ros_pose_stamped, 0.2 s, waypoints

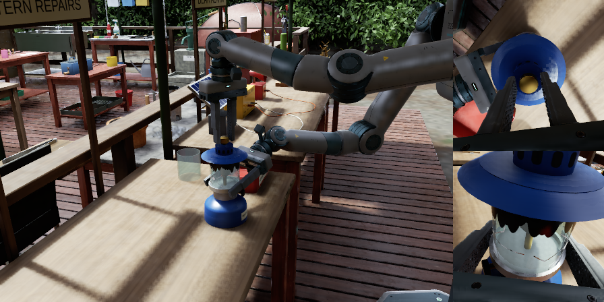R 800 33 914, 71 61 -34, 65 -76 0, 97. L 784 21 1062, 0 0 -100, 86 51 0, 36. Base. Camera 807 1144 1442, -2 -94 -35, -100 3 -2
right_pose: {position: {x: 0.7996, y: 0.0332, z: 0.9137}, orientation: {x: -0.769, y: -0.282, z: -0.538, w: 0.200}}
right_gripper: {position: 0.0971}
left_pose: {position: {x: 0.7841, y: 0.0212, z: 1.0616}, orientation: {x: 0.493, y: 0.870, z: 0.000, w: 0.002}}
left_gripper: {position: 0.0365}
base: {forward: 0.0000, left: 0.0000, turn_left: 0.000}

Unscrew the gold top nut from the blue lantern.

right_pose: {position: {x: 0.7997, y: 0.0331, z: 0.9134}, orientation: {x: -0.769, y: -0.281, z: -0.538, w: 0.200}}
right_gripper: {position: 0.0870}
left_pose: {position: {x: 0.7840, y: 0.0202, z: 1.0605}, orientation: {x: 0.531, y: 0.848, z: 0.000, w: 0.002}}
left_gripper: {position: 0.0415}
base: {forward: 0.0000, left: 0.0001, turn_left: 0.000}
